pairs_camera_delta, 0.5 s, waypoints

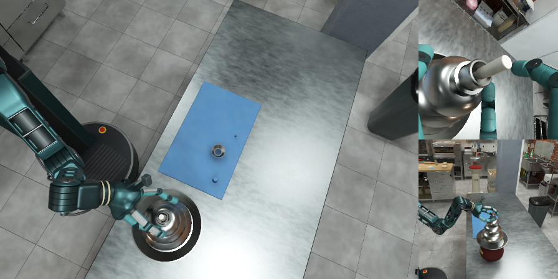R -133 227 742, 68 66 32, -42 71 -57, 70, tips 0 -81 152, 36 21 151, -7 4 152. Base. Camera 2019, 6 -34 -94

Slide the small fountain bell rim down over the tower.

position x=+0 y=-1 z=+0 grip=+6 index index_x=+2 index_y=+1 index_z=+0 middle middle_x=-5 middle_y=+3 middle_z=+2
